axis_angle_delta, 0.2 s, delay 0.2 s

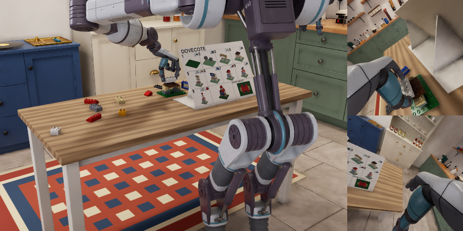R 405 -489 352, 0 0 -100, 100 0 0, 119, tips 21 -14 152, 30 130 154, 6 130 155. L 696 126 85, 0 -1 -100, -31 95 -1, 36, tips 21 -19 153, 21 -96 154, 9 -55 79. Base. Camera -1159 608 594, 90 -25 -35, -26 -97 0

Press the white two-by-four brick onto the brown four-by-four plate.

right position: 0.0 0.0 0.0
left position: -0.2 0.0 -0.8; gripper: 2.1; thumb: 0.3 -3.3 -0.7; index: 0.5 3.2 -0.8; middle: 0.0 0.0 0.0
base: 0.0 0.0 0.0
